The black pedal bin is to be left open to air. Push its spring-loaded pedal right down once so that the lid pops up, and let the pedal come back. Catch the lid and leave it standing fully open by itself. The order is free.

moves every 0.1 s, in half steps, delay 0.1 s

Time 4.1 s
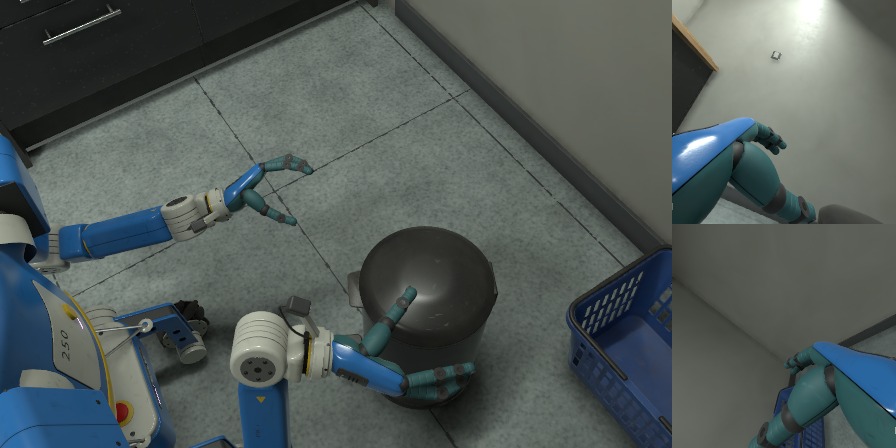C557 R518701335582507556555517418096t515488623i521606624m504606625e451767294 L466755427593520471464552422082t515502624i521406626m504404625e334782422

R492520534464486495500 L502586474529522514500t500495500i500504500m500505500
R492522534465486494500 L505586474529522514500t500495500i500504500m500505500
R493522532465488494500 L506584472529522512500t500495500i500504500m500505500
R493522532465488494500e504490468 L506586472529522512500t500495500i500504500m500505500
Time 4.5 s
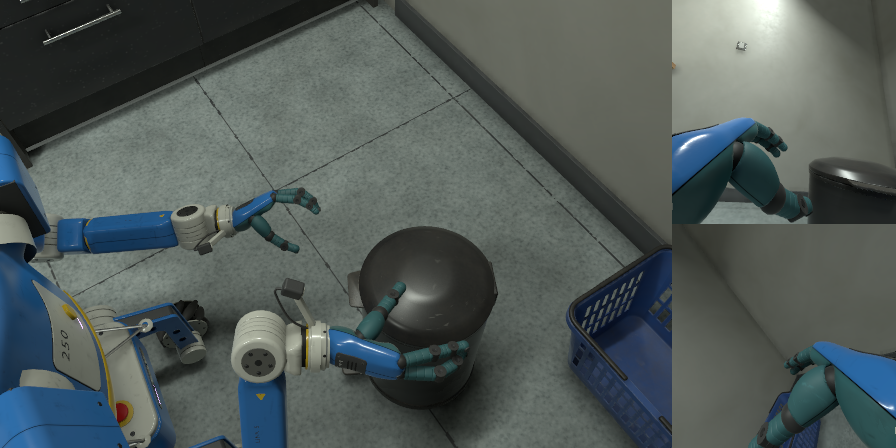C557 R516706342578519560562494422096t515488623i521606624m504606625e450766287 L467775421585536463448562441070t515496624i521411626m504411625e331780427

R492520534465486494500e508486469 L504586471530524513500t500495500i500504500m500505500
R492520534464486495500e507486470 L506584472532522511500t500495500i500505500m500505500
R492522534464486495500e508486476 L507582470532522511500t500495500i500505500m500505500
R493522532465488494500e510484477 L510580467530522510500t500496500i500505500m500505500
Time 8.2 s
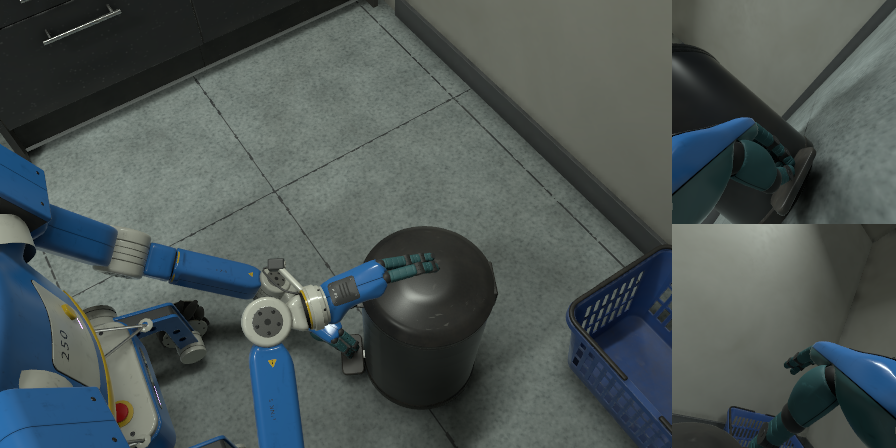C557 R510729371566564540570429499096t515488623i521606624m504606625e462751275 L483852391548585479430552550000t515453621i521443626m504444625e377779416

L494534501t500516505
L496534499t500519506
L496534499t500522506
L496532499t500524507
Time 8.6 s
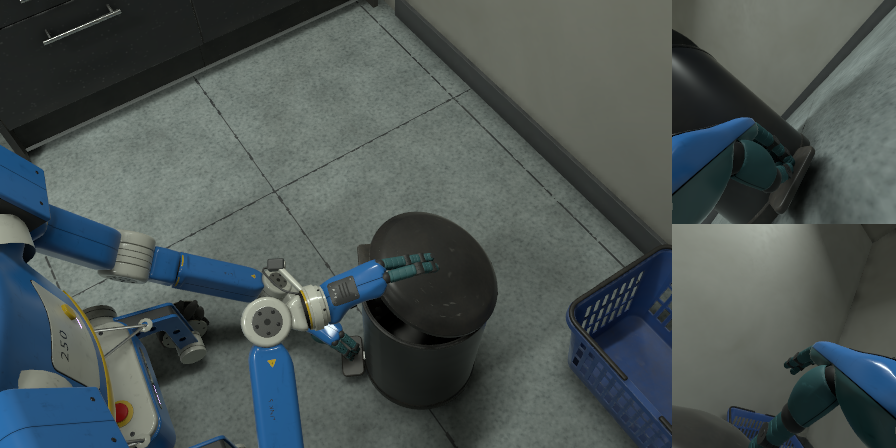C557 R509729371566564540570429499096t515488623i521606624m504606625e462751275 L483856391548585478431552550000t515451620i521442626m504443625e380779413

L496528499t500526507
Lt501527507
Lt501528506
Lt501527505
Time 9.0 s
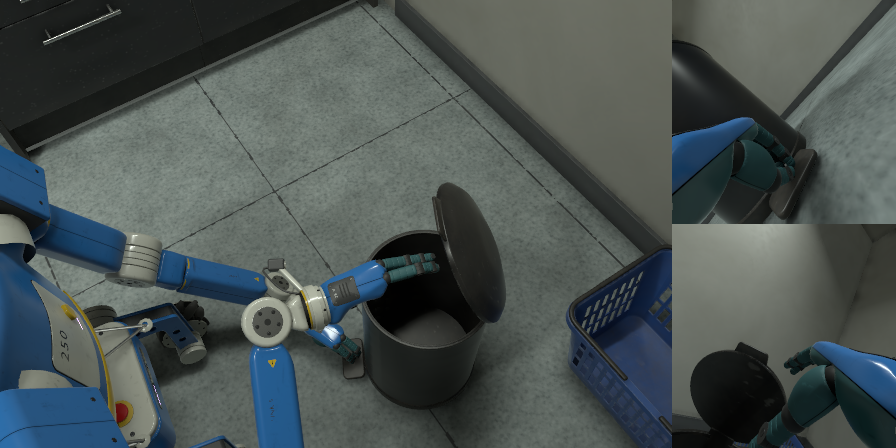C557 R510730371566564540570429499096t515488623i521606624m504606625e462751275 L484858390548585478431552550000t515457623i521443626m504443625e384778410

Lt501527504
hold
R503502502 Lt501527504
R510516517497500498500 Lt501528504
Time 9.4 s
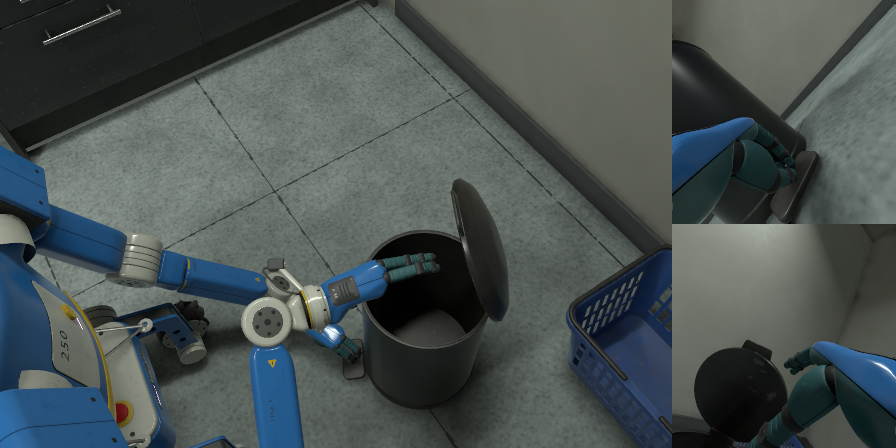C557 R510729371566564540570429499096t515488623i521606624m504606625e462751275 L484858390548585478431552550001t515459624i521443626m504443625e384778410

R519532534492498497500
R528544549488496496500 Lt501528503
R538548553486496495500e510498533
R549540552480494493500e519486532 Lt501528503
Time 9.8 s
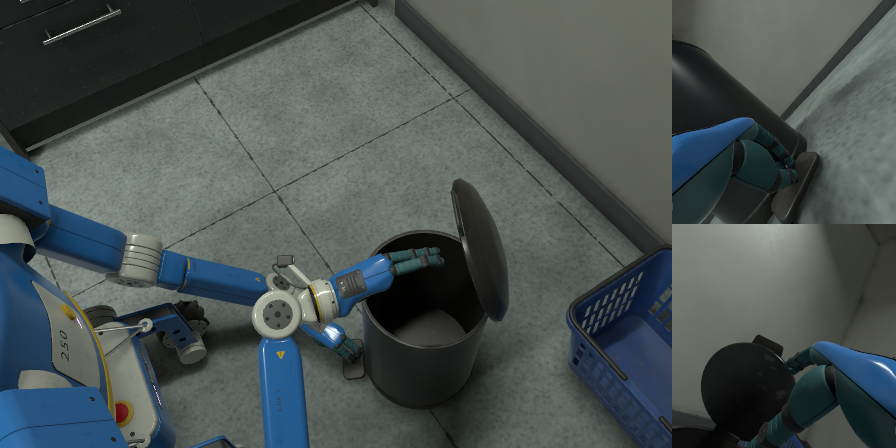C557 R513735377566565538569427503096t515488623i521606624m504606625e462752279 L484858390548585478431552550002t515461624i521443626m504443625e384778410

R558526543477492490500e522476527
R570500527483494492500e523470520
R577480510e522466514 Lt501528503
R578476503e520468510
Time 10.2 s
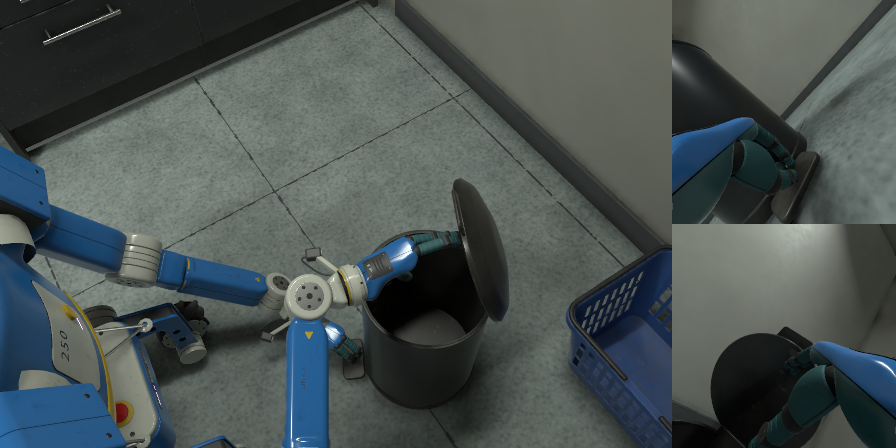C557 R525741385569565532564425516096t515488623i521606624m504606625e466748285 L484858390548585478431552550003t515461624i521443626m504443625e384778411

R569482502
R557490500
R547494500
R536496502m500502500 Lt501527503
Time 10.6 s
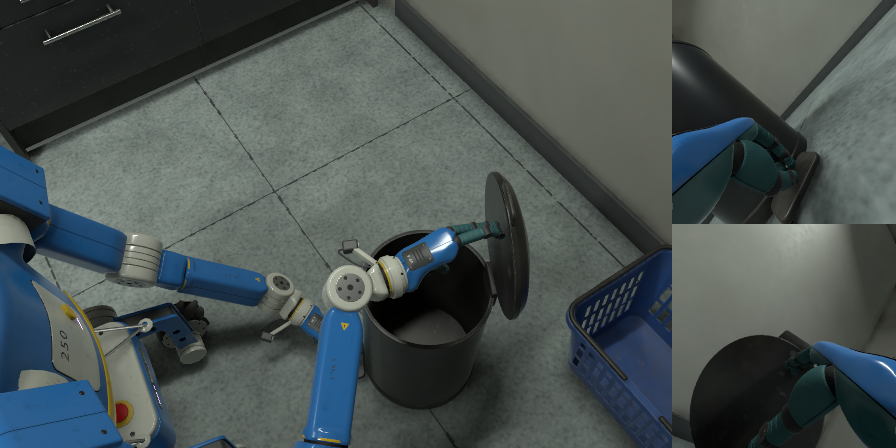C557 R539737386569565532564425516096t515488623i521606624m504606625e469742287 L484858390548585478431552550004t515462624i521443626m504443625e384778410

R526496502m500501500 Lt501526503
hold
R504500501 Lt501526504
Lt501526504
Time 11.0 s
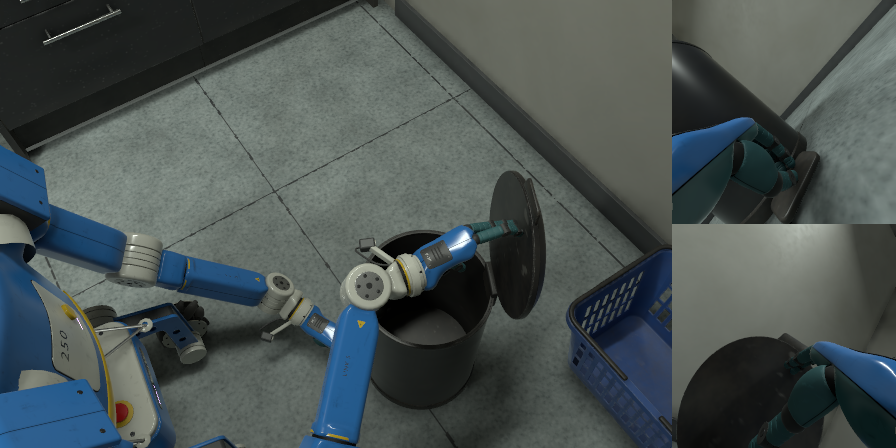C557 R545737386569565532564425516096t515488623i521606624m504607625e470741288 L484858390548585478431552550004t516462623i521443626m504443625e384778410

Lt501525504
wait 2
R502502501
R502504501
R502504501 Lt501524504
hold
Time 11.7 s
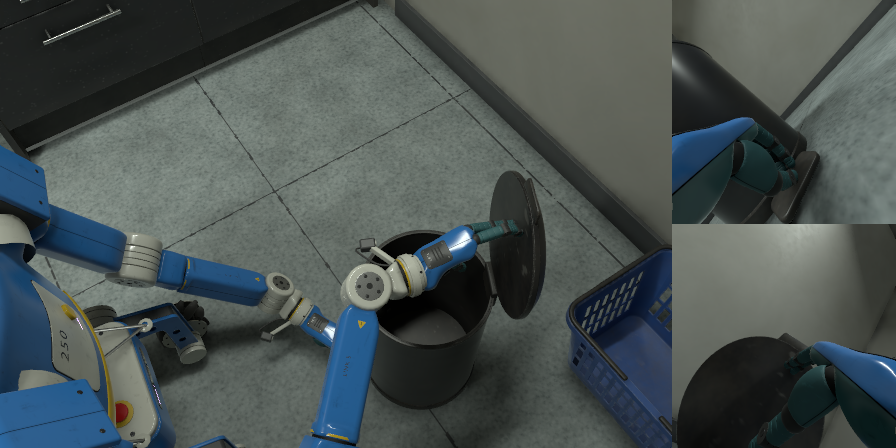C557 R545737386569565532564425516096t515488623i521606624m504606625e470741289 L484858390548585478431552550004t516462623i521443626m504443625e384778411

hold
hold
R480500497 L487494508t501538502i500488500m500488501
R456498492 L483470510t501553497i500476500m500479500
R432494484e490510470 L472442514500500503500t501565489i500468500m500467500
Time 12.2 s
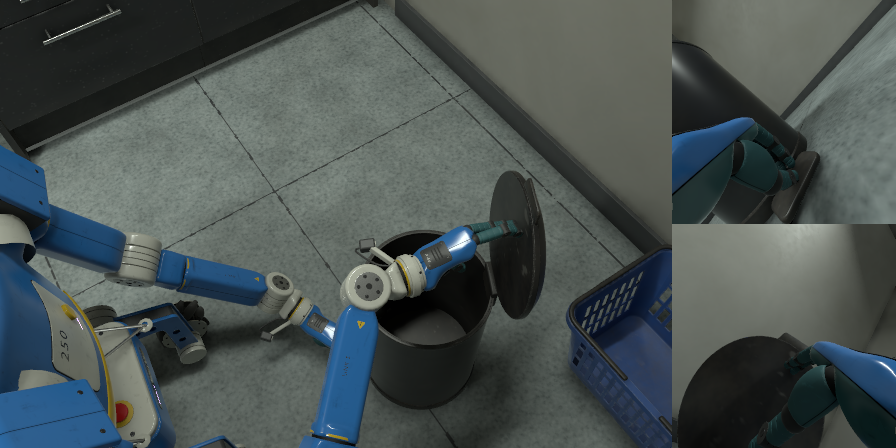C557 R544737386569565532564425516096t515488623i521606624m504607625e470742288 L484857390548585479431552550011t516467625i521441626m504441625e382778412

R419492474e489508462 L463420512499504502500t500541488i500465499m500464500
R415492464 L448414516496506502500t500508498i500476499m500472500
R417496458499502502500 L436424519495508504500t498490505e434472595
R420496453 L428436523495508504500t498487506i500495499m500494499
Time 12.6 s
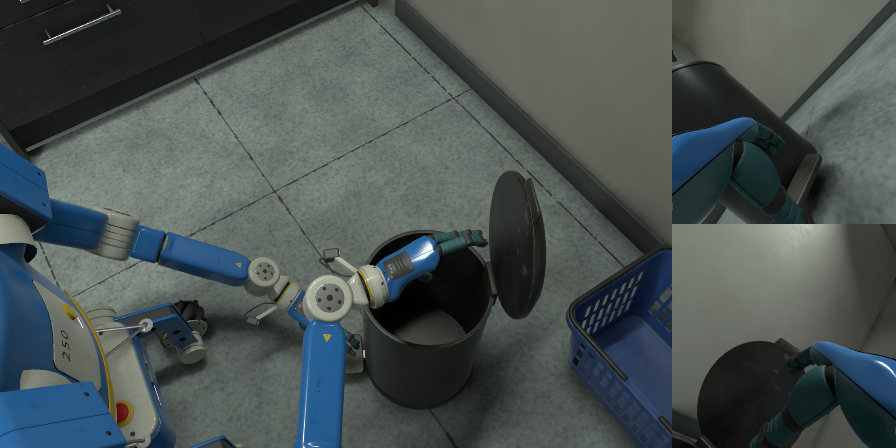C557 R528736381569565532564425516096t515488623i521606624m504607625e467744281 L476843393546586478430550551096t517526617i521399626m504399626e367778430

R422496451 L425444526495508504500
R432496454e481506456 L428454526494508505500
R444498458498502499500e484502461 L438462523496506505500
R457498468e486502472 L452474517498506503500
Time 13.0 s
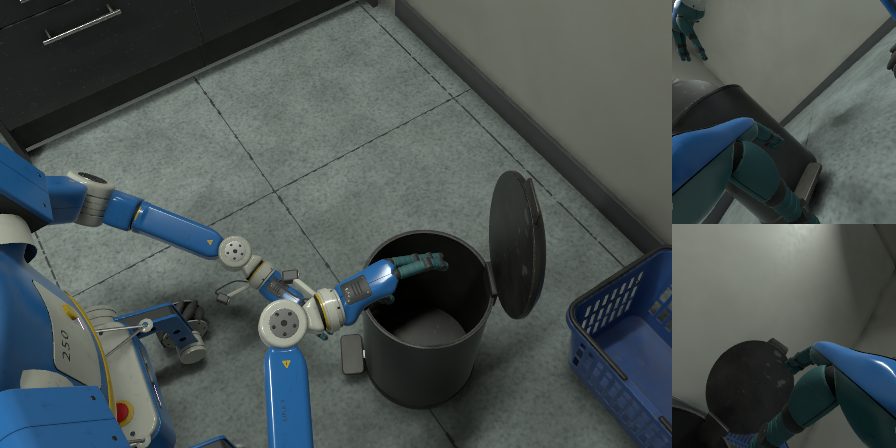C557 R513736371569566531564425516096t515488623i521606624m504607625e463747271 L462832398542587473431549553096t515513623i521396625m504393625e354770446

R468498476e489502482 L466482512496504502500
R484498488 L482490507t500499500
hold
hold
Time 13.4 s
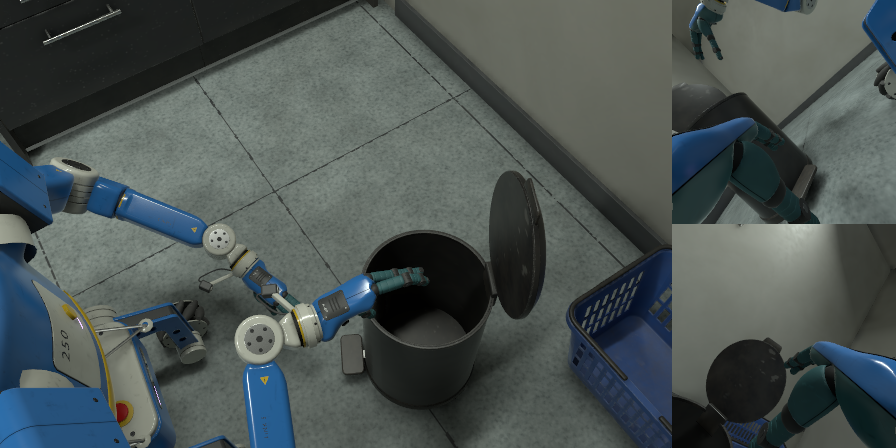C557 R506736366569565530564425516096t515488623i521606624m504607625e461747266 L454828401539587470432549554096t515513623i521396625m504393625e347767450

R498498499
hold
hold
hold
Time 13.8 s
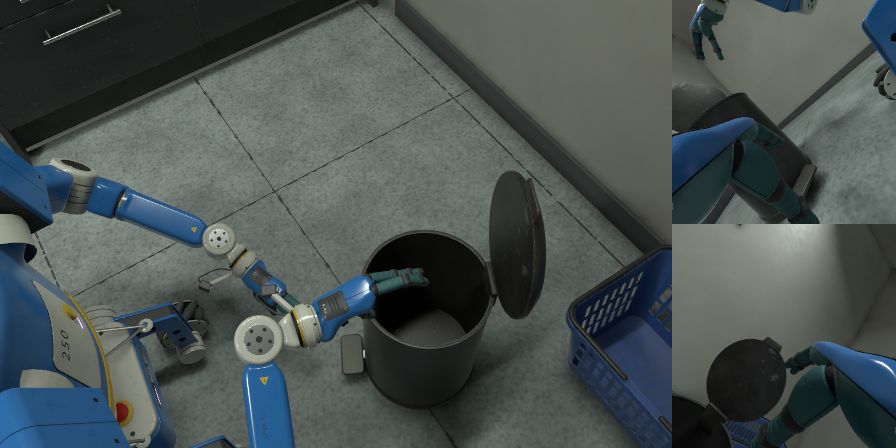C557 R506736366569566530564425516096t515488623i521606624m504607625e461747266 L454828401539587470432549554096t515512623i521396625m504393625e347767450

hold
hold
hold
hold
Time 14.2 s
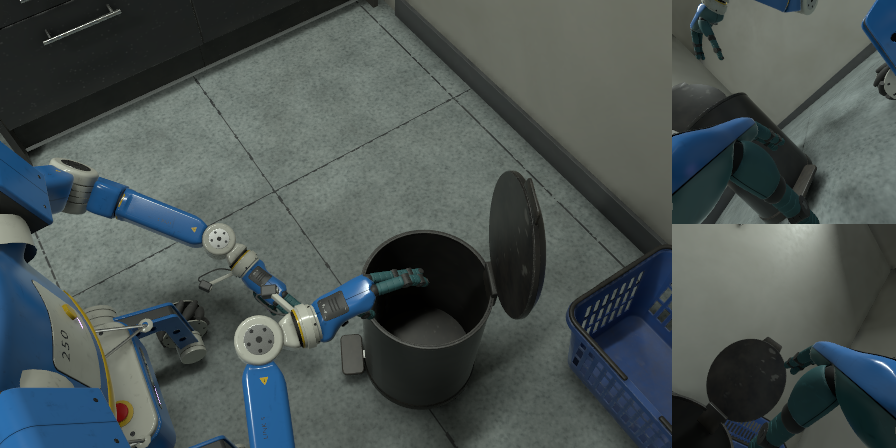C557 R506736366569566530564425516096t515488623i521606624m504607625e461747266 L454828401539587470432549554096t515512623i521396625m504393625e347767450

done
